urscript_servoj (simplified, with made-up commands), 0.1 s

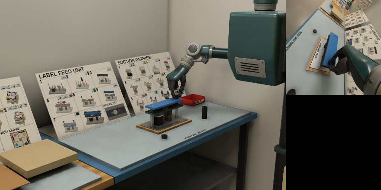R joints 49 50 -52 88 93 -68 -54, 545 -178 136, 2 0 -100, 22 98 0, 9, tips 14 31 124, 16 65 126, 6 45 63, -10 42 57, -22 41 51. Torso joints 770. Base. Camera -528 1175 597, 67 -70 -26, -72 -69 0
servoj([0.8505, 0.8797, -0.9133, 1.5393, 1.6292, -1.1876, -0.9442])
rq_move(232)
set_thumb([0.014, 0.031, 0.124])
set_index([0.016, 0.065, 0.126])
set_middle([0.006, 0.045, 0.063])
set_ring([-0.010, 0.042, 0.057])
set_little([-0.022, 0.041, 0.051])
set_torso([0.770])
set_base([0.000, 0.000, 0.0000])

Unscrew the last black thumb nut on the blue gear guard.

servoj([0.9499, 0.7539, -0.9466, 1.3288, 1.7326, -1.4878, -1.4045])
rq_move(255)
set_thumb([0.016, 0.045, 0.120])
set_index([0.018, 0.049, 0.120])
set_ring([-0.011, 0.042, 0.056])
set_little([-0.021, 0.041, 0.051])
set_base([0.000, 0.000, -0.0004])
